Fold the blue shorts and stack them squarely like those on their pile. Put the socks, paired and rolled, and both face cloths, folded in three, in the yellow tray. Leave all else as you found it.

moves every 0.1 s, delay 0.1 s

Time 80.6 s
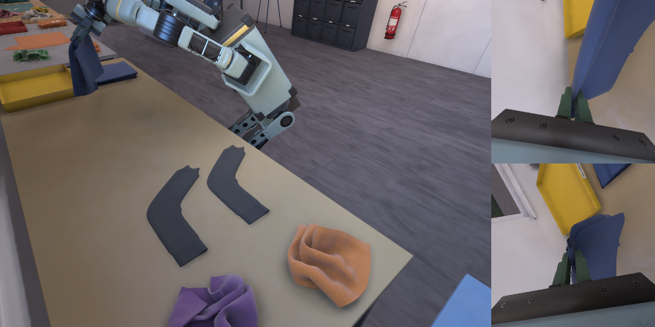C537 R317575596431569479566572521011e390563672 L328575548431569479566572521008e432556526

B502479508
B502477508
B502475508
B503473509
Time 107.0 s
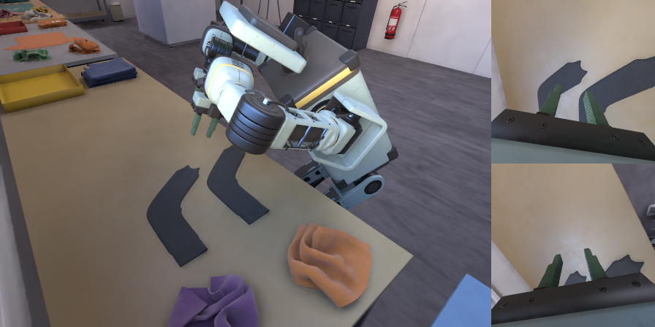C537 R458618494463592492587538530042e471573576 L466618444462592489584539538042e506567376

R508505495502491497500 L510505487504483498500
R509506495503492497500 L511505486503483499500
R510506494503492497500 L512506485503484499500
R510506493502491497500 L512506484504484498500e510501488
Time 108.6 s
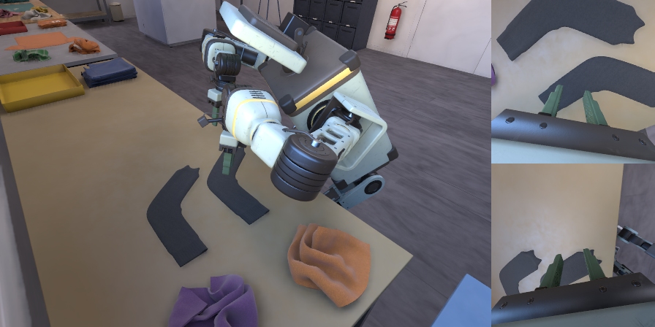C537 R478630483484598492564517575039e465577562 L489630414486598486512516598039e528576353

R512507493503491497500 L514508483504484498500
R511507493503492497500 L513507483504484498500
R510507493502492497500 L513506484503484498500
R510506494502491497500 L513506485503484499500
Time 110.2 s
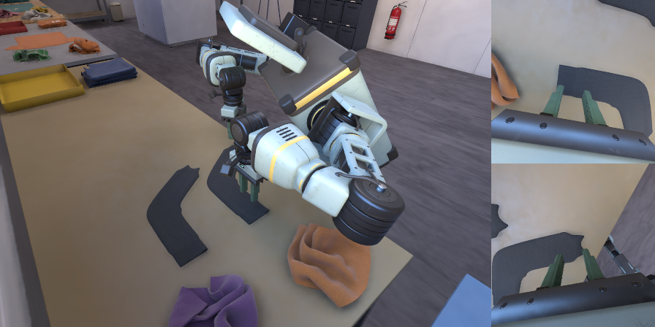C537 R490637476500600500528500596036e462584548 L505637396500600500438500579036e556591340

R500505498 L502505499
R501510498 L504510499
R502515497e498505496 L505515499
R502518496e499507495 L505518500e506504499
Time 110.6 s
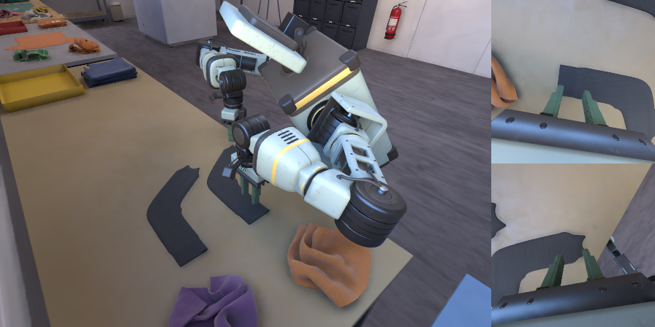C537 R491640475500600500528500596036e462585547 L506640396500600500438500579036e558592340

R502519495e498509494 L505519500e505504499
R502519496 L506518499e507505499
R501516497 L505517499
R501513497 L503514500
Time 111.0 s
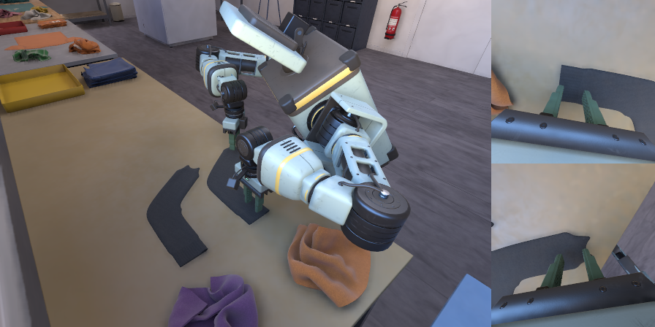C537 R491649473500600501528500596036e461589545 L508648396500600500438500579036e560594340

R500510498 L501511500
R500507500 L500508499
R500506500 L500506500
R500505500 L500505500
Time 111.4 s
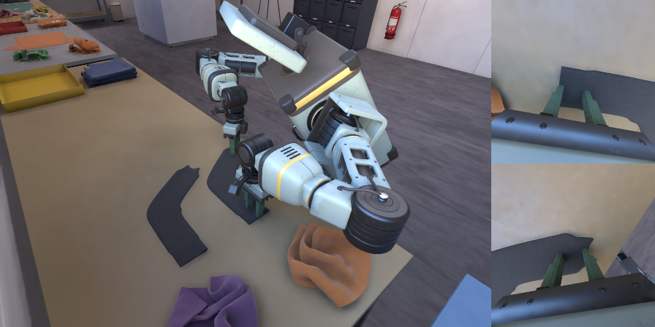C537 R492653473500600500528500596036e461591543 L509653396500600500439500579036e561596339

R500504500 L500504500
R500503500 L500504500
R500503500
hold
hold
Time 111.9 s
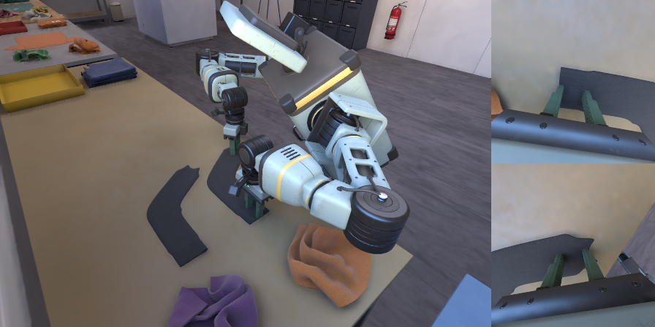C537 R492654472499600500528500596036e461592543 L509654396500600500439500579036e561596339

R500503500500500499495 L500504500500500500494
L500503500
hold
hold
R500503500500500500494 L500503500501500499495
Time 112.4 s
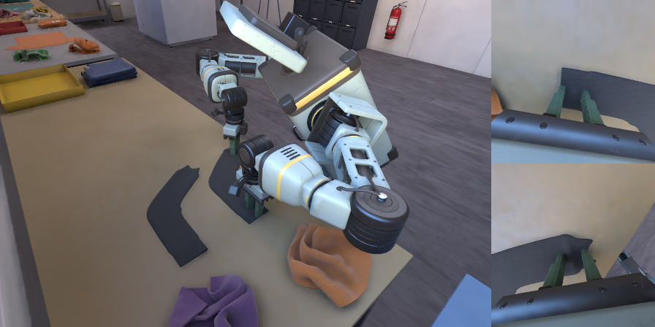C537 R492654472500600500528500596031e461592544 L509654396500600499439500579031e561596339

hold
L500502499500500500500
hold
R500503501500500500495 L500502500500500500495
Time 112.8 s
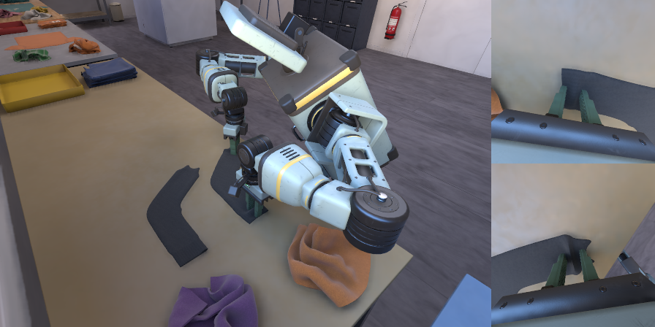C537 R492654472500600500528500596026e461592544 L509653396500600500439500579026e561596339

hold
hold
hold
R500503500501500500495 L500502500500500500495
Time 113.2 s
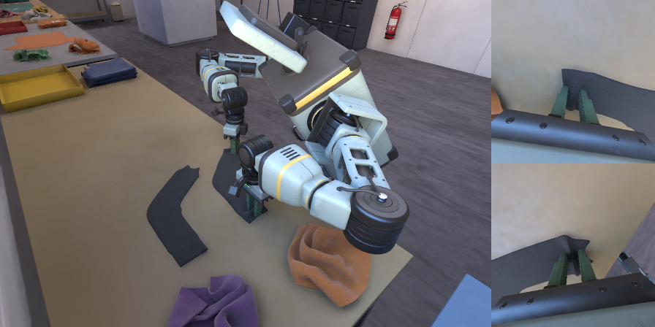C537 R492654472500600499528501596021e461592544 L509653396500600500439500579021e561596339

hold
hold
hold
R500503501500500500494 L500502500500500499494
hold
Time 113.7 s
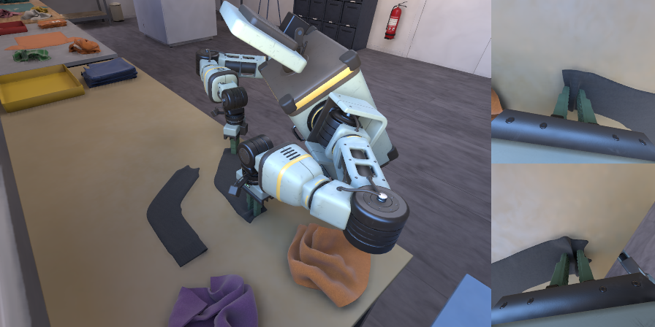C537 R492654472500600500528500596016e461592543 L509653396500600500439500579016e561596339

hold
hold
R499503500501500500495 L500502499500500500495
R499503500501500499495 L500502499500500500495
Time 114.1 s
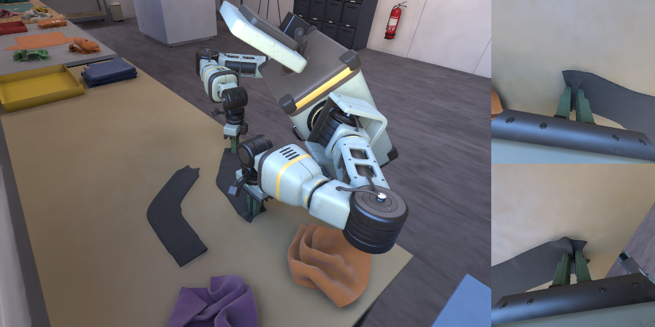C537 R492654472500600500528500596005e461592544 L509653396500600500439500579005e560596340

R500503501
R500503501500500500500
hold
hold
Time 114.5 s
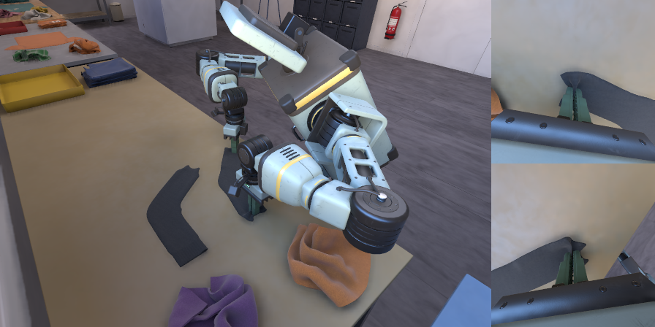C537 R492654472500600500528500596004e461593544 L509653396500600500439500579004e561596340

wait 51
Re499512500
Re499521499
Re499521500
R499499499500500501500 L498498500500500501500
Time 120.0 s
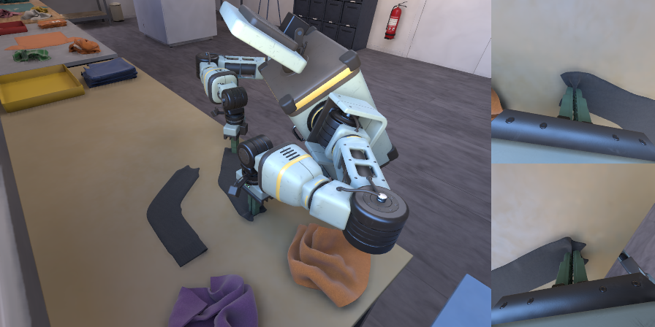C537 R492654472500600500528500596004e461597544 L509653396500600500439500579004e561596339

R498493496500500502500e500492497 L496492500500500502500
R497487494500500503500e501483494 L494486501500500503500
R497482493500500503500e501486493 L493482501499500503500
R496480492500500503500e502486491 L492481501499500503500
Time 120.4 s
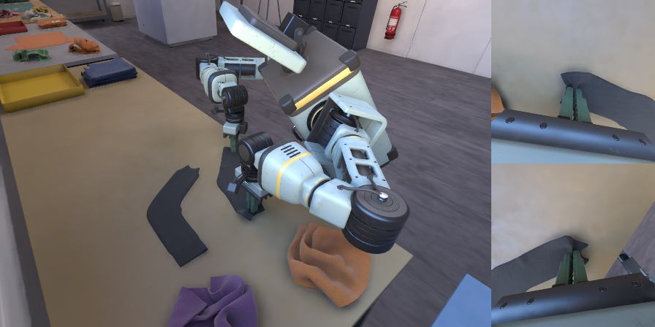C537 R491651471497600499528501596004e461595542 L507650396497600500439499579004e560595340

R495479491500500503500 L491480501500500503500
R494479491499500503500 L491479500500500503500
R493481492499500503500 L490480499499500503500
R490481492499500503500 L488481497499500503500
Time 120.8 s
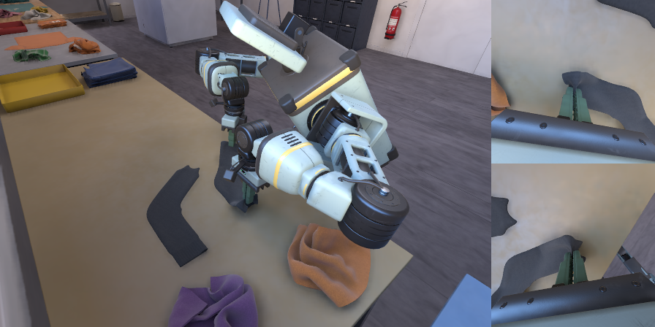C537 R489642467493600499528503596004e462589539 L503641396493600499439496579004e559592340

R488481492500500504500 L487481495500500503500
R486480491500500504500 L485481493500500504500
R483479489499500504500 L483480490499500504500
R481480489499500504500 L480480488499500504500
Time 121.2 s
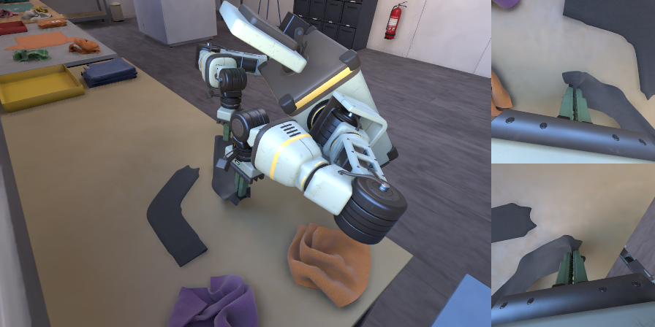C537 R484633463488599498528505596004e463584537 L497633394488599498439494579004e557590340

R480481488499500504500 L478480488499500504500
R479483487499500504500 L478483487499500504500
R479485487499500505500 L478485486499500505500
R479489487499500505500 L478489485499500505500
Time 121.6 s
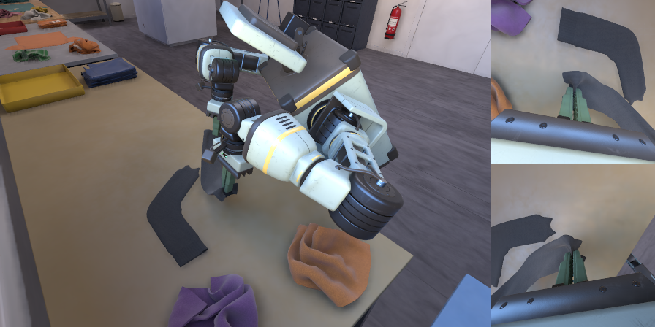C537 R475625458482598497527508596004e464580534 L488625389482598497439492579004e554588341

R479492487499500504500 L478493486499500504500
R478496487500500504500e503495492 L477497486500500504500
R478499486500500505500e503496492 L477499485500500504500
R477500485499500505500e503498489 L477500485499500504500
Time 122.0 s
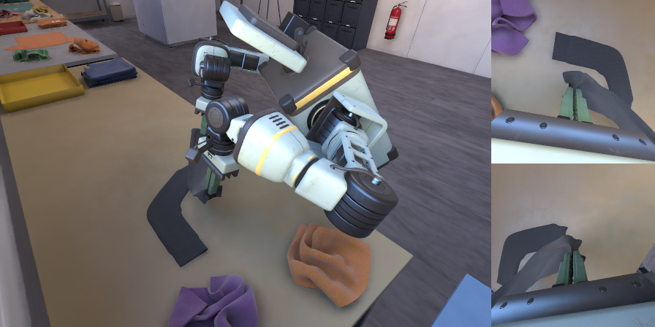C537 R467621453477597496527511596004e465578530 L480621383477597496440489579004e552587341

R476501484499500504500 L476501484499500503500
R475501484499500504500 L475501483499500503500
R475502483499500504500 L475501483499500504500
R475501483499500504500 L475501483499500504500
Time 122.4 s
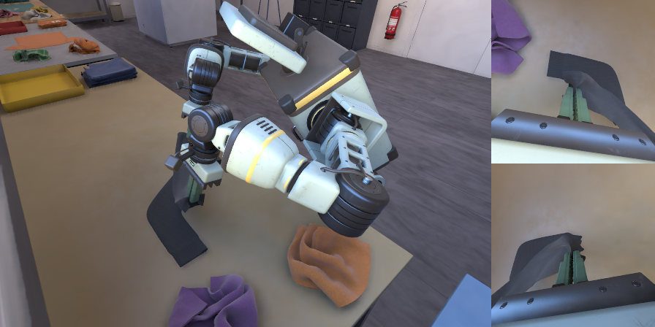C537 R457621446471595495526513596004e467578525 L469621376472596495441487579004e549588342

R475501483499500504500 L475501483499500504500
R476501484499500504500 L476501484500499504500e494497502
R477501485499500504500 L478501485500499504500
R479501486499500505500 L480500486499500504500
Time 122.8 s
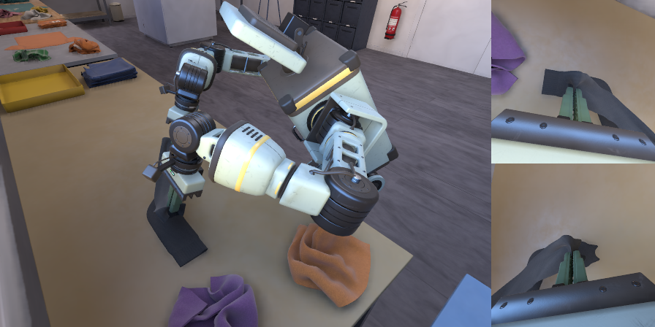C537 R446622439465594494525515595004e469579518 L458622369467594494441484579004e545587343

R481501487499500505500 L481502487499500503500
R484500489499500504500 L483501489499500503500
R487500491499500504500e502509492 L487500491499500504500
R492501495 L493500495
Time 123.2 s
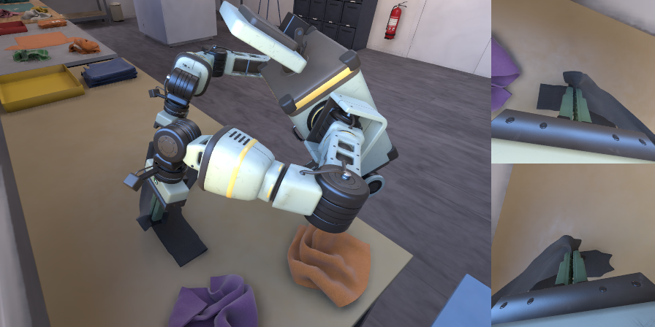C537 R436622432459591493524518595004e471580512 L449622362462592493442482579004e542587344

hold
hold
hold
hold
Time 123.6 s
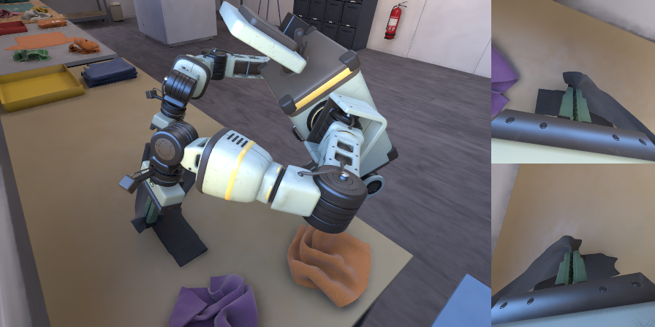C537 R434623431457590492524519595004e471583511 L447622361460591493442481579004e541588344

hold
hold
hold
R501504501500500499500 L500504500500500499500
R502509501501500497500 L501509501501500497500
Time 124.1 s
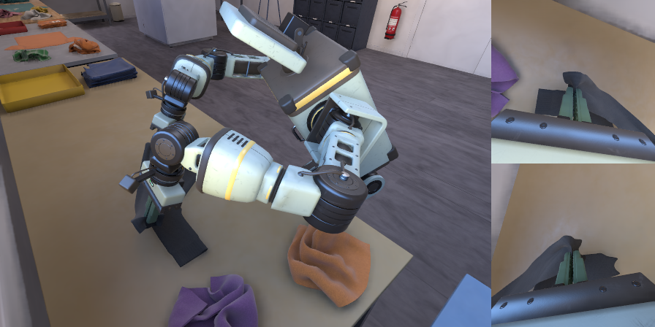C537 R434623431457590492524519595004e471582511 L447623361460591493442481579004e541588344

R502513502501500496500 L501513501501500496500
R503516502500500497500 L501515501500500497500
R503517503500500497500 L502517502500500497500
R503517503501500497500 L503518502501500496500
